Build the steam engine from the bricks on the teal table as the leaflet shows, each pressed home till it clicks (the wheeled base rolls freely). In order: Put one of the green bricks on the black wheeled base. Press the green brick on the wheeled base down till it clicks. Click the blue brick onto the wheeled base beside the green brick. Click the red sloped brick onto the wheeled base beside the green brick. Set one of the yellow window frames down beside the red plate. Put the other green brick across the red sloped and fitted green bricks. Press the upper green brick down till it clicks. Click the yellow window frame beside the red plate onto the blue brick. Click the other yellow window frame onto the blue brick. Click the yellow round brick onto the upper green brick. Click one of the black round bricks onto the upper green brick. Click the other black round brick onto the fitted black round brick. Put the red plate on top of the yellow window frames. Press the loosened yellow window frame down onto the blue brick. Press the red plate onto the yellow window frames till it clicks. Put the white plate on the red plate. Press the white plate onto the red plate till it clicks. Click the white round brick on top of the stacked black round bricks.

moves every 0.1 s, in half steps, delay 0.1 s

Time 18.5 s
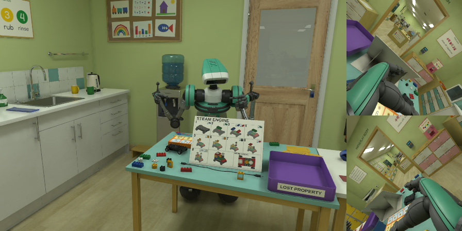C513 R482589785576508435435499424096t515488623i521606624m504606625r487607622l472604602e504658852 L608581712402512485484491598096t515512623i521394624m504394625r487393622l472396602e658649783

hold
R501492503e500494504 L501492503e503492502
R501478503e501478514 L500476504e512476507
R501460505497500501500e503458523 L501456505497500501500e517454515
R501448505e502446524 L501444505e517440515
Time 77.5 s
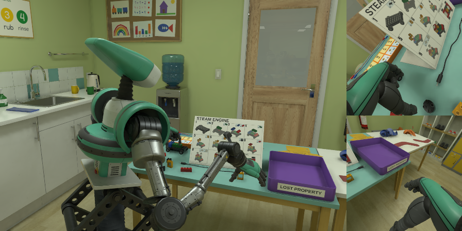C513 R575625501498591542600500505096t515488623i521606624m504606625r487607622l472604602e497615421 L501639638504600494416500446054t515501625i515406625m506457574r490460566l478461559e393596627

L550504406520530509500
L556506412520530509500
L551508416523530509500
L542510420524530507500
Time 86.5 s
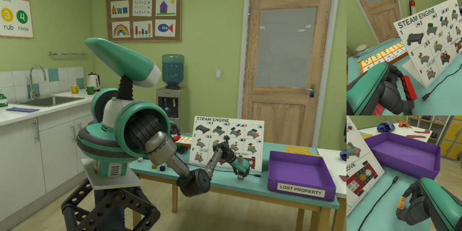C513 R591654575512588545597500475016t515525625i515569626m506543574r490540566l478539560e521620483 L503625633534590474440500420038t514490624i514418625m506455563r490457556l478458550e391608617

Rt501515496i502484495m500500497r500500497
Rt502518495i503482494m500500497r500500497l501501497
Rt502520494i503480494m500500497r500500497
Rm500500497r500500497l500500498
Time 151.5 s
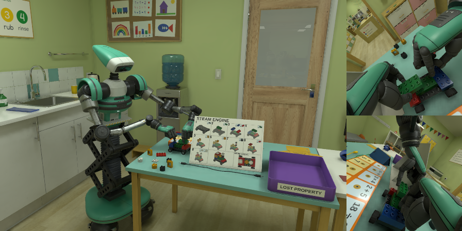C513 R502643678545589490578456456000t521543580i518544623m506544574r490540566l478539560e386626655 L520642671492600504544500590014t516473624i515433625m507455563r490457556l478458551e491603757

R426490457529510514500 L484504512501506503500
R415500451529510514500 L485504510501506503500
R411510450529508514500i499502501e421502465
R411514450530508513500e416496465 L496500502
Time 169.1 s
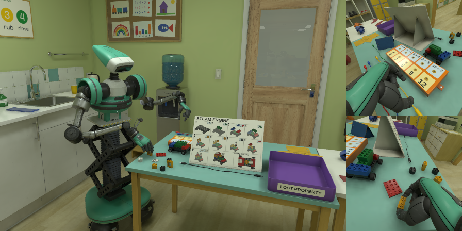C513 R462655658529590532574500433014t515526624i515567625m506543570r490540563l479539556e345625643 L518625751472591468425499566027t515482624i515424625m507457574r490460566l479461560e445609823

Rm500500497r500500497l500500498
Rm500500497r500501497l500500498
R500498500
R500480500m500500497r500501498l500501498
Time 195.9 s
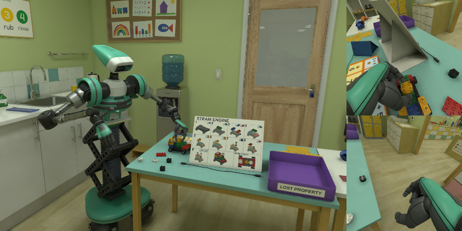C513 R419625601538591517540500408027t515518624i515576625m506544574r490540566l478539559e310600640 L512640677480589459409500542019t515476624i514430625m506455562r490457556l478459551e484606792

L499458490511516493500m500501506r500502506l500502505
L495470481520524489500t500505500m500500506r500501504
L490480469524526486500m500500506r500502506l500500502
L486486460522528485500m500500505l501500502
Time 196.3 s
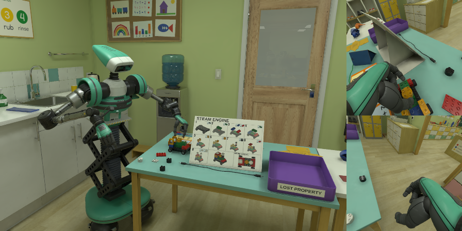C513 R419625601538591517540500408027t515518624i515576625m506544574r490540566l478539559e310600640 L511633675481594471415500553030t515484624i514422625m506456569r490458561l478461556e487604787

L483494453521528484500m500500504
L478498446519528483500m500500502r500500502l500500502
L476504438520528482500r500500502l500500502
L476508433518528481500
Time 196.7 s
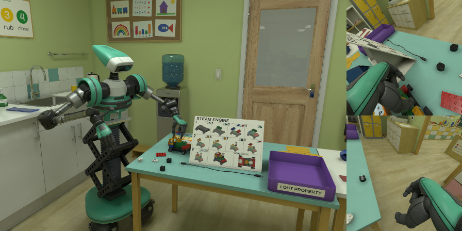C513 R419625601538591517540500408027t515518624i515576625m506544574r490540566l478539559e310600640 L507632663490599491430499571031t515485624i514422625m506456574r490460565l478461558e491604769

L475512432517528480500l501500501
L473514431515528479500
L470516432515526479500l500500501
L472520433513526478500e491486428
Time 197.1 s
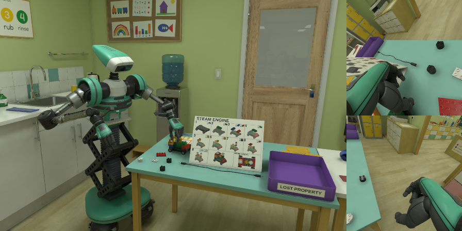C513 R419625601538591517540500408027t515518624i515576625m506544574r490540566l478539559e310600640 L503635651502600502443499582031t515485624i514422625m506456574r490460566l479461559e491603756

L474524437511528477500
L477524440511528477500
L476526446510528476500
L478528455508528475500
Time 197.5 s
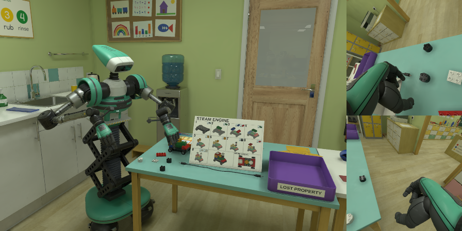C513 R419625601538591517540500408027t515518624i515576625m506544574r490540566l478539559e310600640 L498640638519598510461498592031t515485624i514422625m506456574r490460566l478461560e488601742

L481532466506528474500
L485532475505528475500
L490532485504522481500
L496532495503516488500
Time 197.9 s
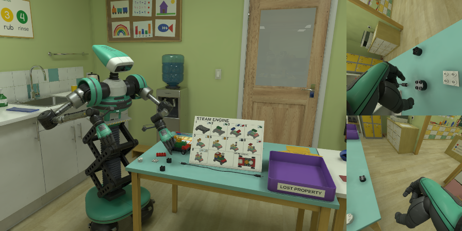C513 R419625601538591517540500408027t515518624i515576625m506544574r490540566l478539559e310600640 L495646631539592509480499598031t515485624i514422625m506456574r490460566l478461560e485600735

L498522499500508493500
hold
hold
L499498502500500500500
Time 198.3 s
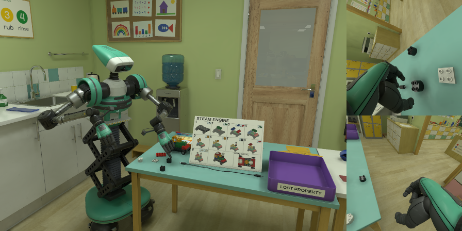C513 R419625601538591517540500408027t515518624i515576625m506544574r490540566l478539559e310600640 L495650631543590507484499599031t515485624i514422625m506456574r490460566l478461560e484602735

L498502499
L498514496
L494526494498502499500
L493532496
L497530498
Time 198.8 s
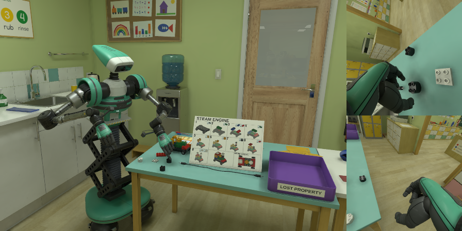C513 R419625601538591517540501408027t515518624i515576625m506544574r490540566l478539559e310600640 L494654630544590507485500599031t515485624i514422625m506456574r490460566l478461560e483603735

L500524500
L502518501
L500510500
hold
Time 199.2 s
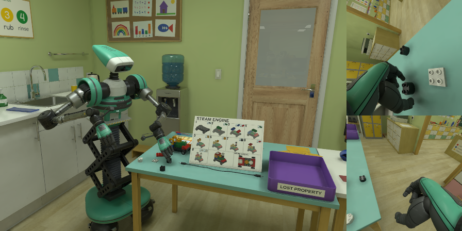C513 R419625601538591517540501408027t515518624i515576625m506544574r490540566l478539559e310600640 L494658630544590507485500599031t515485624i514422625m506456574r490460566l478461560e481605735

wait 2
Lt500494500i501505500
Lt500489500i501511500
Lt500488500i500512500
Lt500490500i500510500
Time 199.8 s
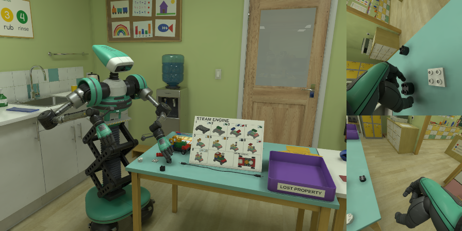C513 R419625601538591517540501408027t515518624i515576625m506544574r490540566l478539559e310600640 L494659630544590506485500599023t515480624i515427625m506456574r490460566l478461560e481605734

Lt501495499i501506499r500500499l501500499
Lt501485496i502515495m500500497r500500497l501500497
Lt502476491i504524490
Lt502475491m500500497r500500497l501500497
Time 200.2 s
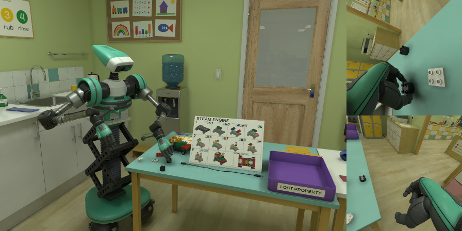C513 R419625601538591517540500408027t515518624i515576625m506544574r490540566l478539559e310600640 L494658630544590506485500599015t515474624i515433625m506456573r490460565l479461558e481605734

Lt502473491i504525491m500500497r500500497
Lm500500497r500500497l500500498
Lm500500497r500500497l500500498
hold
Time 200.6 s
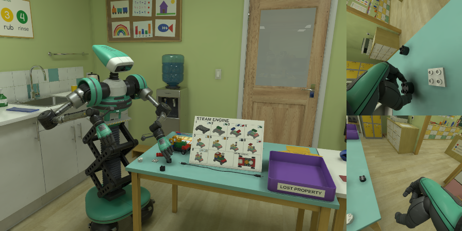C513 R419625601538591517540501408027t515518624i515576625m506544574r490540566l478539559e310600640 L494659630544590506485500599014t515473624i516433625m506456569r490460561l479461555e481605734

Lt503474491i503526491m500500497r500499497l500499498
L499486502
L501464503500502500500m500500497l500499498
L510440515r499499498e528476516
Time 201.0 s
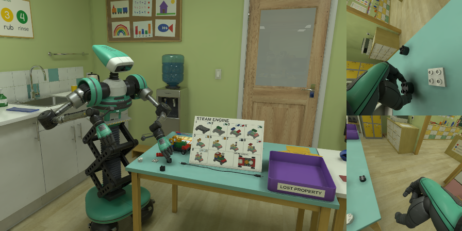C513 R419625601538591517540501408027t515518624i515576625m506544574r490540566l478539559e310600640 L494657630544590506485500599014t515473624i515433625m506456565r490459558l479460553e482604735

L520426537500502500500e539470537
L533424559500504500500m500499499r500499499l500499499
L543430574
L548440581502502501500m500499499r500498499
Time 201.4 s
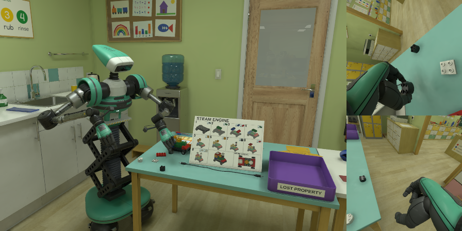C513 R419625601538591517540501408027t515518624i515576625m506544574r490540566l478539559e310599640 L498644636544590505488501599014t515473624i515433625m506456564r490459556l478459551e488600742

L549448586502502501500
L552454590502504501500
L553460591
L552470590503504499500e518466592
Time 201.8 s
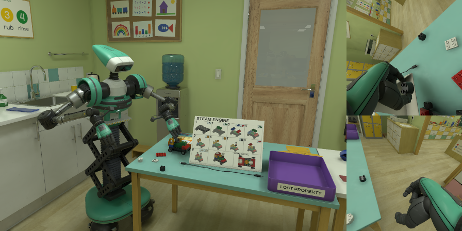C513 R419625601538591517540501408027t515518624i515576625m506544574r490540566l478539559e310599640 L508633654544590504490500599015t515473624i515433625m506455563r490457556l478458551e495595760

L549484586e510466589
L540504567502504501500
L522522538
L508528514
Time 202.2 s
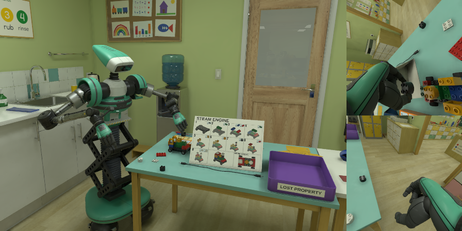C513 R419625601538591517540500408027t515518624i515576625m506544574r490540566l478539559e310600640 L518629671545589503492500600015t515473624i515433625m506455563r490457556l478458551e498589778

L502518504
hold
hold
hold
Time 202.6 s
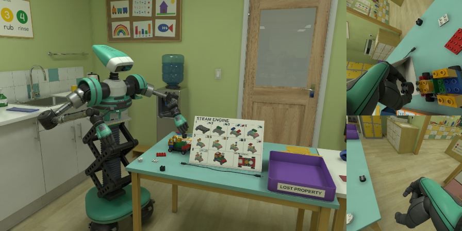C513 R419625601538591517540501408027t515518624i515576625m506544574r490540566l478539559e310600640 L519633673544590504493499600015t515473624i515433625m506455563r490457556l478458551e497590780

L497504498498502499500
L495510497
L496518500498502499500
L497522501
L499524502
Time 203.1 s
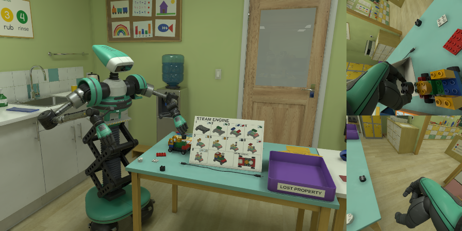C513 R419625601538591517540501408027t515518624i515576625m506544574r490540566l478539559e310600640 L518635672545589502494501600015t515473624i515433625m506455563r490457556l478458551e496591780

L498522499
L500514500
hold
hold
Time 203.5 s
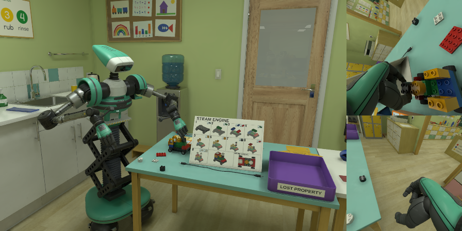C513 R419625601538591517540501408027t515518624i515576625m506544574r490540566l478539559e310600640 L518639672545589502494501600015t515473624i515433625m506455563r490457556l478458551e496592780

hold
L500500500499500502500
hold
L499502502
L499504502
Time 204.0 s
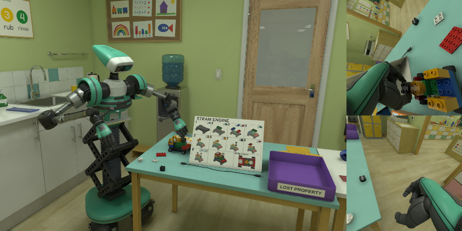C513 R419625601538591517540501408027t515518624i515576625m506544574r490540566l478539559e310600640 L518639672544590502494501600015t515473624i515433625m506455563r490457556l478458551e496592780

L498506499
L498508499
L497512501
L497514501
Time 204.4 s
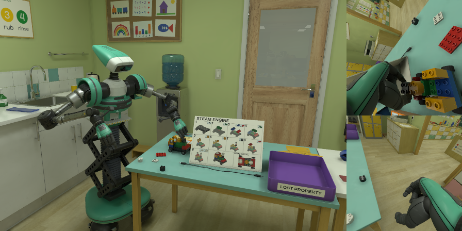C513 R419625601538591517540500408027t515518624i515576625m506544574r490540566l478539559e310600640 L518640672545589501494501600014t514473624i515433625m506455563r490457556l478458551e496592780

L497518501
L500520500
L497520501
L500500500500500500500
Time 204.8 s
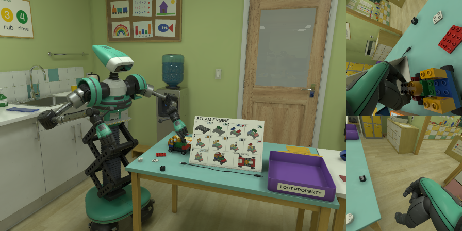C513 R419625601538591517540500408027t515518624i515576625m506544574r490540566l478539559e310600640 L518641672545589501494502600014t513473624i515433625m506455563r490457556l478458551e495593780

L500500500501500503500
hold
hold
hold
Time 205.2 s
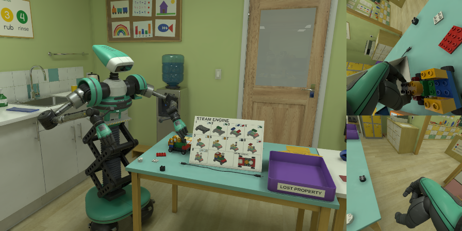C513 R419625601538591517540501408027t515518624i515576625m506544574r490540566l478539559e310600640 L518641672544590501494502600015t514473624i515433625m506455563r490457556l478458551e495593780

hold
hold
L500500500
L498498499
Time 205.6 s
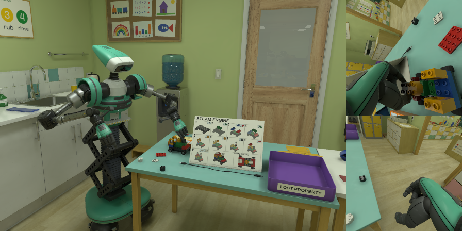C513 R419625601538591517540500408027t515518624i515576625m506544574r490540566l478539559e310600640 L518641672544590501494502600015t514473624i515433625m506455563r490457556l478458551e495593780

hold
L500498500
hold
hold
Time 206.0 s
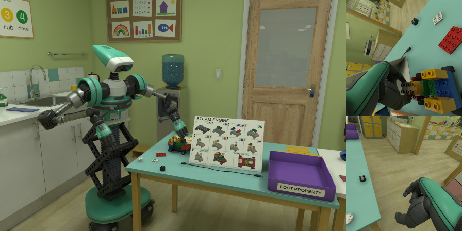C513 R419625601538591517540500408027t515518624i515576625m506544574r490540566l478539559e310600640 L518641672544590501494502600015t514473624i515433625m506455563r490457556l478458551e495593780

hold
hold
L499498502
hold
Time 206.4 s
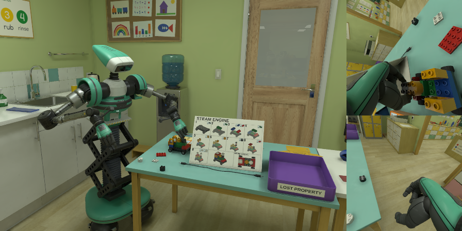C513 R419625601538591517540500408027t515518624i515576625m506544574r490540566l478539559e310600640 L518641672544590501494502600015t514473624i515433625m506455563r490457556l478458551e495593780

hold
L500498500
hold
R503500499t500498500i500502500 Lt502480494i503520494
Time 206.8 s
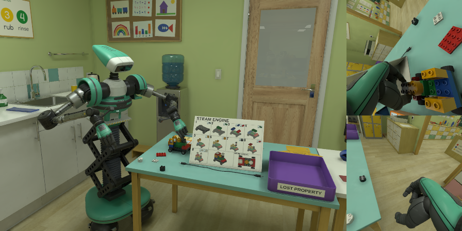C513 R419625601538591517540501408027t515518624i515576625m506544574r490540566l478539559e310600640 L518641673544590501494502600015t515474624i515433625m506455563r490457556l478458551e495593781

R522506499 L500498500t501493499i501507499
R543512497 L500496500t500501500i500499500
R570518499501498498500e552506458 Lt500501500i500499500
R587524502502498497500e574532464 L500496500t500501500i500498500
